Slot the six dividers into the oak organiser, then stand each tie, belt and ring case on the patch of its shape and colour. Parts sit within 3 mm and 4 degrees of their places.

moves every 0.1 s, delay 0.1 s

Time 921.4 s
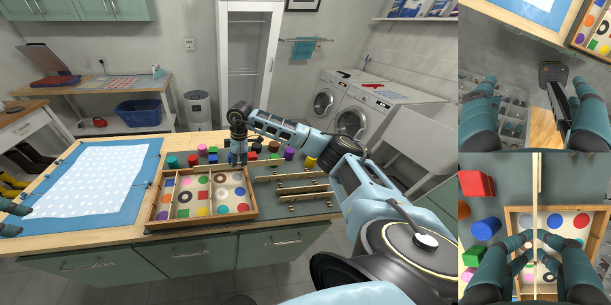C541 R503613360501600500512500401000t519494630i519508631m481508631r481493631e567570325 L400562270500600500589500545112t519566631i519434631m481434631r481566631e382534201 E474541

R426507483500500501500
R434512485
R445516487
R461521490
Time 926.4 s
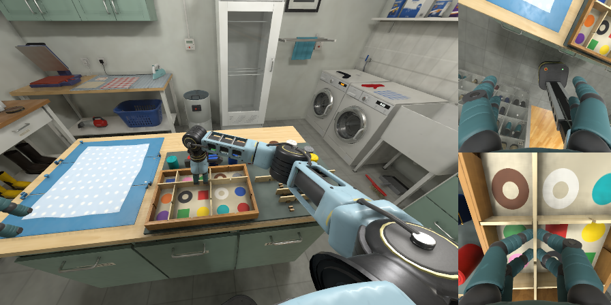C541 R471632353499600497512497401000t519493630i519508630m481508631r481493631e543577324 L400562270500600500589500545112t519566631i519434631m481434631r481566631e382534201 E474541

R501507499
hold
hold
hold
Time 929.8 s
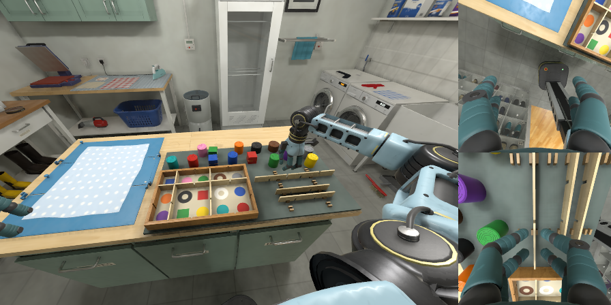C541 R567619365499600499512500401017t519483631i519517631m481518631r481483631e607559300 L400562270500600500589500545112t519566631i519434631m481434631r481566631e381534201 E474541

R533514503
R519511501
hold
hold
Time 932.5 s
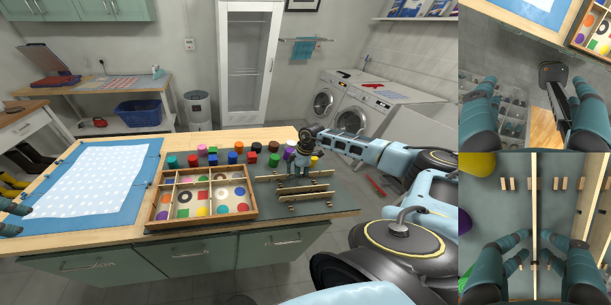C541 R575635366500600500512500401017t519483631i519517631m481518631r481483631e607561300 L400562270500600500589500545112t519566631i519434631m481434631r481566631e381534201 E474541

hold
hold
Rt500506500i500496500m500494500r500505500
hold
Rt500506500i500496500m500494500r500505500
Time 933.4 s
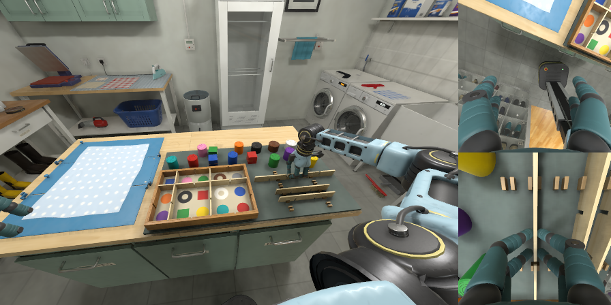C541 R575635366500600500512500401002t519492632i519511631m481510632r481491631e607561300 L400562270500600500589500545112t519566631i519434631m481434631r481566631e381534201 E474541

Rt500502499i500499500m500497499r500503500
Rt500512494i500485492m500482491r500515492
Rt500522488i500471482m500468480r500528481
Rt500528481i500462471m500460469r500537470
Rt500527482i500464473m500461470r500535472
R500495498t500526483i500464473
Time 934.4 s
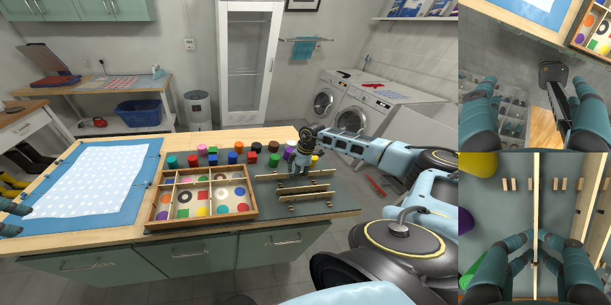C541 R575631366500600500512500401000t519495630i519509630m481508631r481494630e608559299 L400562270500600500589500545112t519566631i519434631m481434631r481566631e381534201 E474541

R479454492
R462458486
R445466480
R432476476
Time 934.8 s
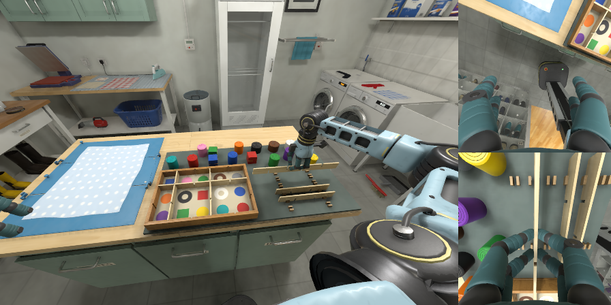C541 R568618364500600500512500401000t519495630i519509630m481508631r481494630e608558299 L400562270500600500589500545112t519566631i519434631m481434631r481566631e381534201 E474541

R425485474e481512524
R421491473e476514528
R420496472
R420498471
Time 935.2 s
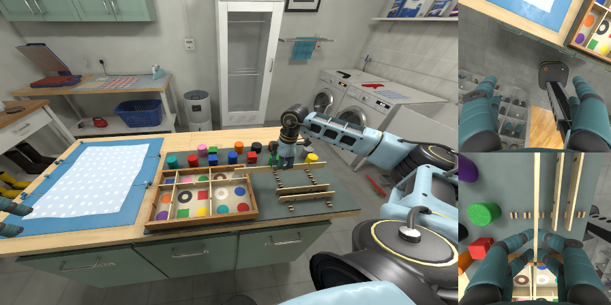C541 R545613356500600500512500401000t519495630i519509630m481508631r481494630e601562307 L400562270500600500589500545112t519566631i519434631m481434631r481566631e381534201 E474541

R420499471
R420499471
R420499472
R421499472
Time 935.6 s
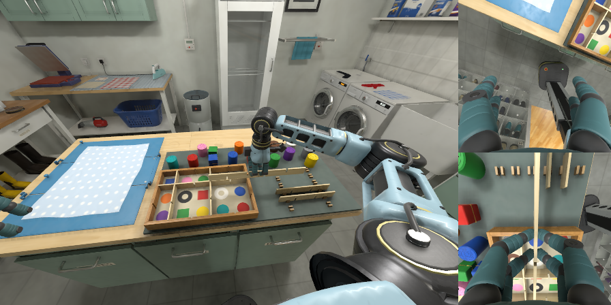C541 R520613348501600500512500401000t519495630i519509630m481508631r481494630e587568317 L400562270500600500589500545112t519566631i519434631m481434631r481566631e381534201 E474541

R421500471
R422502472
R424505472
R430510474
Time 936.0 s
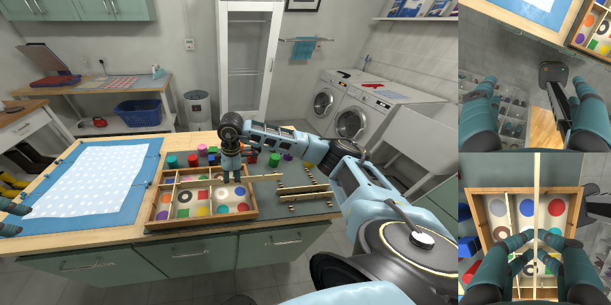C541 R496613339501600500512500401000t519495630i519509630m481508631r481494630e567572325 L400562270500600500589500545112t519566631i519434631m481434631r481566631e382534201 E474541

R439514478
R453519482
R468522488t500525484i500463472
R482521493
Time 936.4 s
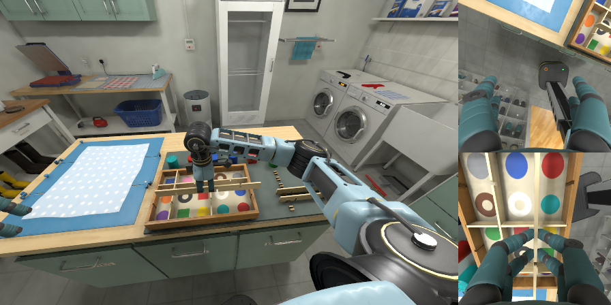C541 R477618332501600500512500401000t519495630i519509630m481508631r481494630e551575326 L400562270500600500589500545112t519566631i519434631m481434631r481566631e382534201 E474541

hold
hold
R501502499
hold
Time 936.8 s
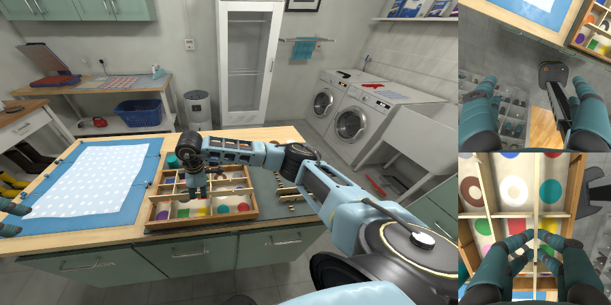C541 R474622331500600500512500401000t519495630i519509630m481508631r481494630e549577325 L400562270500600500589500545112t519566631i519434631m481434631r481566631e382534201 E474541

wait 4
R502500500
hold
hold
R502499500
hold
hold
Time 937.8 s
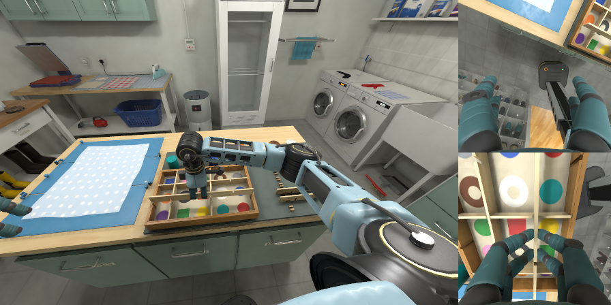C541 R474622331500600500512500401000t519495630i519509630m481508631r481494630e550577325 L400562270500600500589500545112t519566631i519434631m481434631r481566631e382534201 E474541

hold
R500500500498499501500
R500501500497498501500
R500502500
R501504500498499501500
R501505500
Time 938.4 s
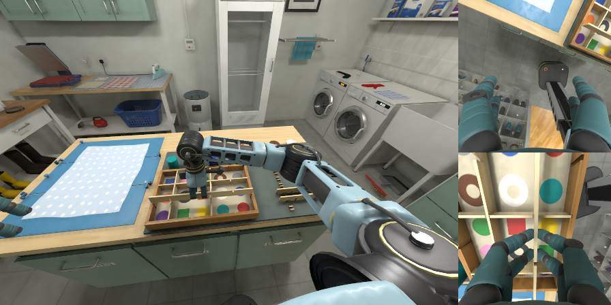C541 R474623331499600497514497401000t519495630i519509630m481508631r481494630e550577325 L400562270500600500589500545112t519566631i519434631m481434631r481566631e382534201 E474541

R502505500500500502500t500524485i500463471m500461470r500535472
R503505500
R504504499
R503503499500500499500
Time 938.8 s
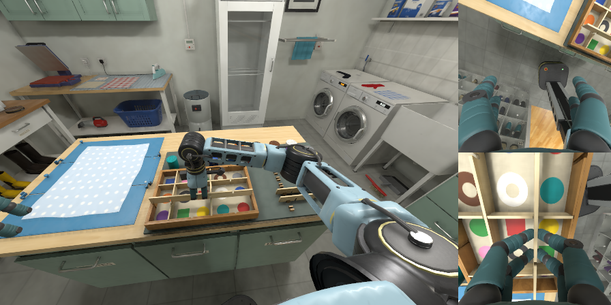C541 R474625332498600497514497401000t519495630i519509630m481508631r481494630e551578325 L400562270500600500589500545112t519566631i519434631m481434631r481566631e382534201 E474541

R502503499
R501505499500500498500
R501505500
hold
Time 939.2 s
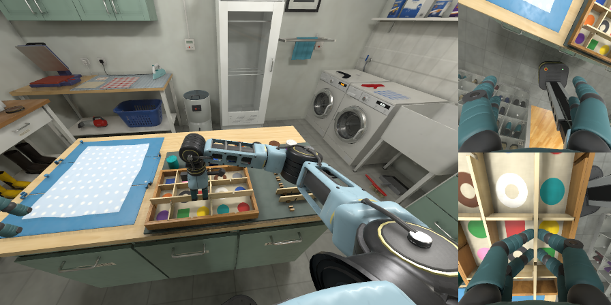C541 R474626332499600497514497401000t519495630i519509630m481508631r481494630e551578325 L400562270500600500589500545112t519566631i519434631m481434631r481566631e382534201 E474541

hold
hold
hold
R502501499
R502503499
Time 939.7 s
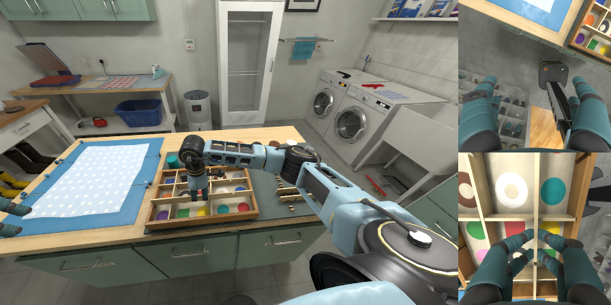C541 R474627332500600497514497401000t519495630i519509630m481508631r481494630e550578325 L400562270500600500589500545112t519566631i519434631m481434631r481566631e382534201 E474541

R502505499
R502507499
R502508499
R501508500
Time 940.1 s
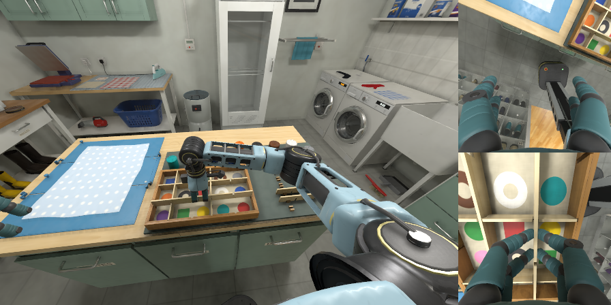C541 R474629331500600497514497401000t519495630i519509630m481508631r481494630e550579324 L400562270500600500589500545112t519566631i519434631m481434631r481566631e382534201 E474541

R501508500
R502507500
R501507499
R501507499
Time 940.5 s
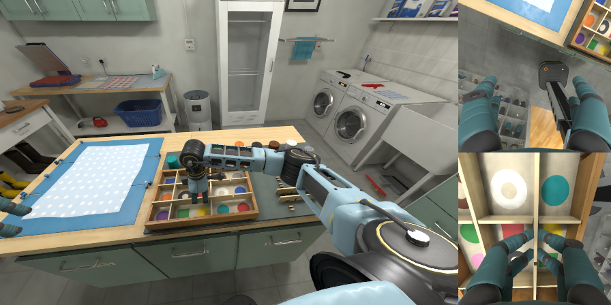C541 R474631332500600497514497401000t519495630i519509630m481508631r481494630e550580324 L400562270500600500589500545112t519566631i519434631m481434631r481566631e382534201 E474541

R501508499
R502508500
R502506500
R501504499
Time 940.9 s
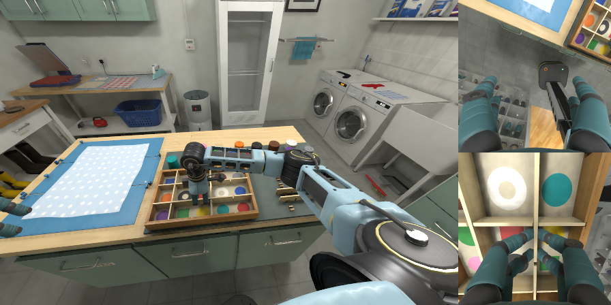C541 R474634332500600497514497401000t519495630i519509630m481508631r481494630e550581324 L400562270500600500589500545112t519566631i519434631m481434631r481566631e382534201 E474541

hold
hold
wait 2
R501500500
hold
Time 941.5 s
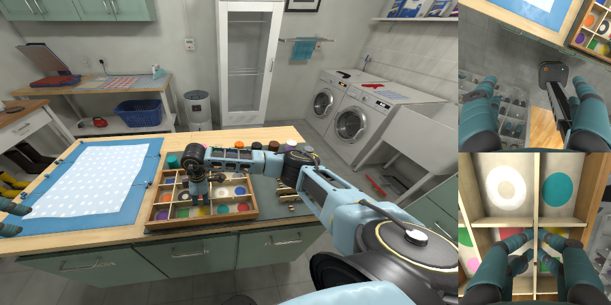C541 R474634332500600497514497401000t519495630i519509630m481508631r481494630e550581324 L400562270500600500589500545112t519566631i519434631m481434631r481566631e382534201 E474541

hold
Rt500524486
Rt500516492i500473484m500472483r500525484
Rt500504498i500493497m500493497r500507497
Rt500499500i500502500m500502500r500498500
Rt500497500i500504500m500504500r500497500
Rt500493500i500506500m500506500r500494500
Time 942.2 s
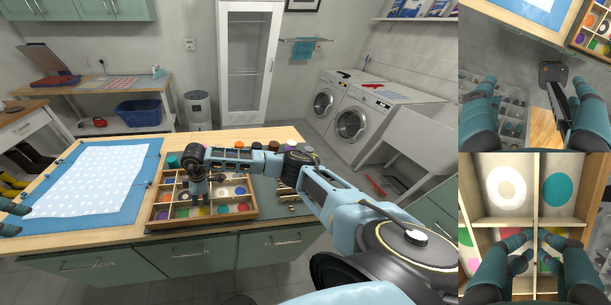C541 R474634332500600497514497401002t519493631i519511631m481510632r481492631e550581324 L400562270500600500589500545112t519566631i519434631m481434631r481566631e382534201 E474541

Rt500492500i500507500m500505499r500493500
Ri500504500
Rt500497500i500500501m500501500r500497500
R501497499
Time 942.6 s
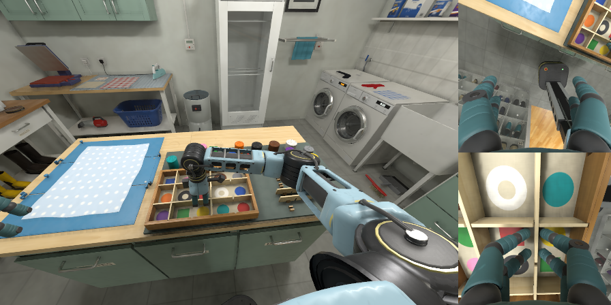C541 R474634332500600497514497401015t519485631i519517631m481515631r481486631e550581324 L400562270500600500589500545112t519566631i519434631m481434631r481566631e382534201 E474541

R502489499
R504479499i500499500
R511468500
R522462501
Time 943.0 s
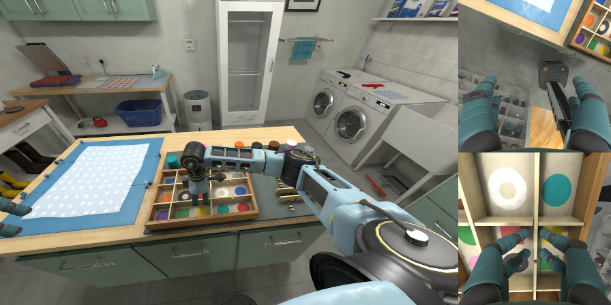C541 R475631331500600497514497401014t519485631i519515631m481515631r481485631e551579324 L400562270500600500589500545112t519566631i519434631m481434631r481566631e382534201 E474541

R540461502
R558467503
R573476504501500500500
R582485504
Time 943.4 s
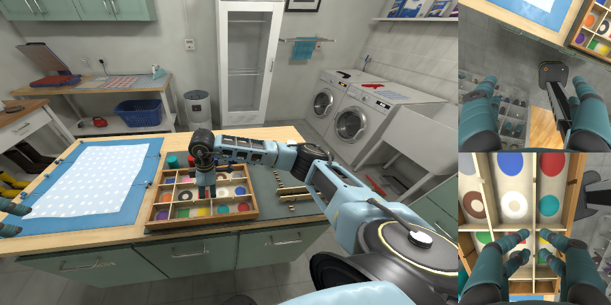C541 R487619332499600497514498401014t519485631i519515631m481515631r481485631e565575324 L400562270500600500589500545112t519566631i519434631m481434631r481566631e382534201 E474541

R585492504
R587496504500501499500
R587498504
R587500504
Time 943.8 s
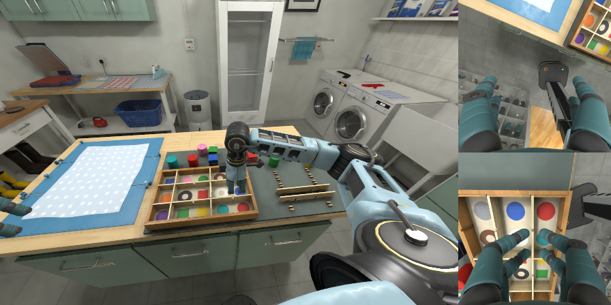C541 R512617334498600499513499401014t519485631i519515631m481515631r481485631e590569315 L400562270500600500589500545112t519566631i519434631m481434631r481566631e382534201 E474541

R587500504
R587500504501500499500
R587499504
R586500504
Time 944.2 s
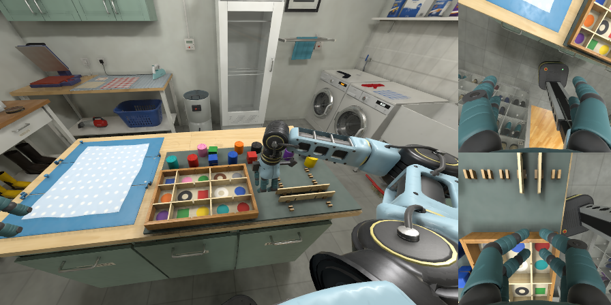C541 R538617336499600499513499401014t519485631i519515631m481515631r481485631e609557298 L400562270500600500589500545112t519566631i519434631m481434631r481566631e381534201 E474541

R584501504
R581503504e519468449
R573505504501501499500e512478459
R563509503
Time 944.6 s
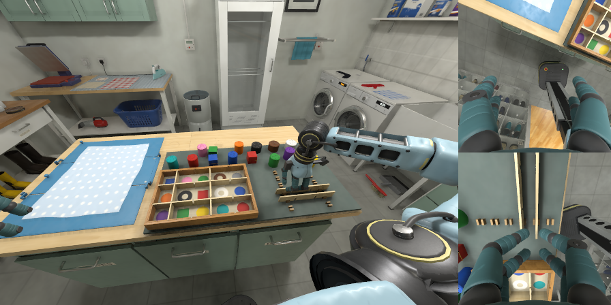C541 R564617338499600499513499401014t519485631i519515631m481515631r481485631e616546282 L400562271500600500589500545112t519566631i519434631m481434631r481566631e381534202 E474541

R549513501
R535515500
R520512500
hold
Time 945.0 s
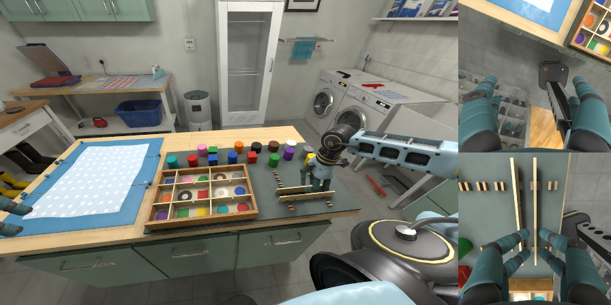C541 R579622339499600500512500401014t519485631i519515631m481515631r481485631e617543276 L400562271500600500589500545112t519566631i519434631m481434631r481566631e381534202 E474541

R503502499
hold
hold
hold
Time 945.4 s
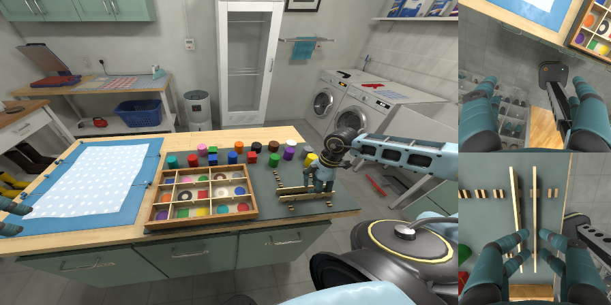C541 R581623339499600500512500401014t519485631i519515631m481515631r481485631e617543276 L400562271500600500589500545112t519566631i519434631m481434631r481566631e381534202 E474541

hold
R499499499
hold
hold
R499499499
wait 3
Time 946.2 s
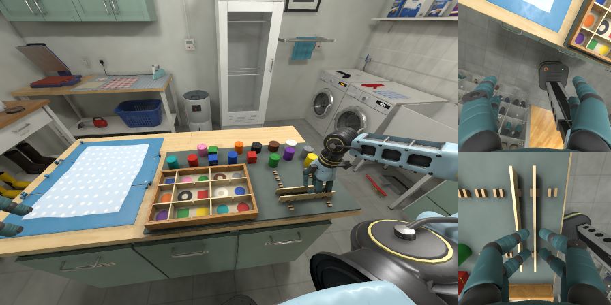C541 R580623339500600500512500401014t519485631i519515631m481515631r481485631e617543276 L400562271500600500589500545112t519566631i519434631m481434631r481566631e381534202 E474541

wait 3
R500506498
R499513498
R499521498
R499524499
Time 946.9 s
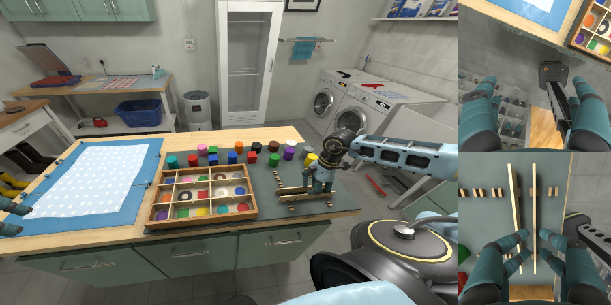C541 R580626339499600500512500401014t519485631i519515631m481515631r481485631e617544277 L400562271500600500589500545112t519566631i519434631m481434631r481566631e381534202 E474541

R500524499
R500521499
R500518498
R500513499
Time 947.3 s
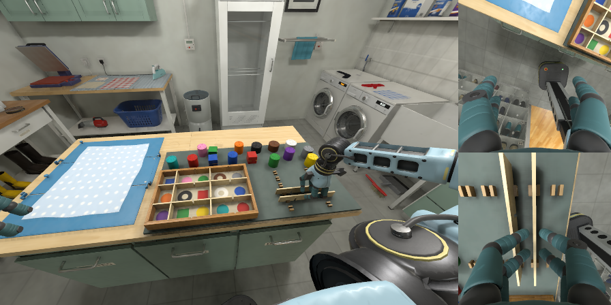C541 R580633339499600500512500401014t519485631i519515631m481515631r481485631e616545280 L400562271500600500589500545112t519566631i519434631m481434631r481566631e381534202 E474541

R500508499
hold
hold
hold
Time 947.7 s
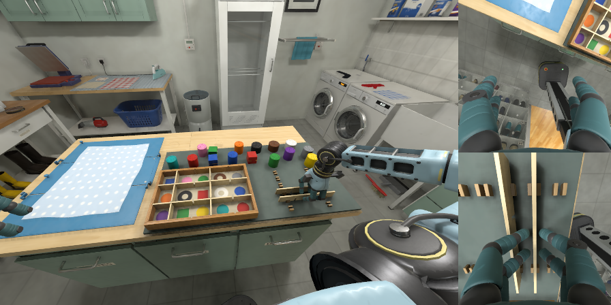C541 R580635339500600500512500401014t519485631i519515631m481515631r481485631e616546281 L400562271500600500589500545112t519566631i519434631m481434631r481566631e381534202 E474541

hold
Rt500504500i500495500m500495500r500504500
hold
Rt500505500i500495500m500495500
Rt500505500i500495500m500494500r500504500
Rt500505500i500495500m500495500r500504500
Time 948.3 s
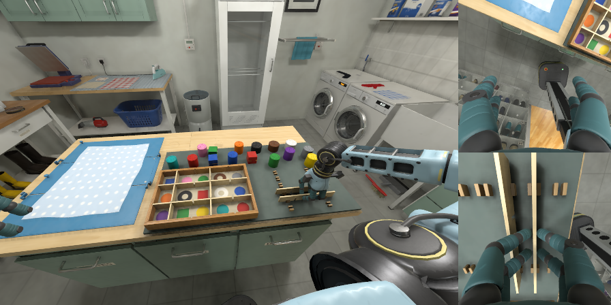C541 R580635339500600500512500401005t519489631i519510631m481510631r481489631e616546281 L400562271500600500589500545112t519566631i519434631m481434631r481566631e381534202 E474541

Rt500503500i500494500m500494500r500504500
Rt500501500i500497499m500497499r500501500
Rt500511494i500483490m500482490r500516492
Rt500521488i500470479m500469479r500530481
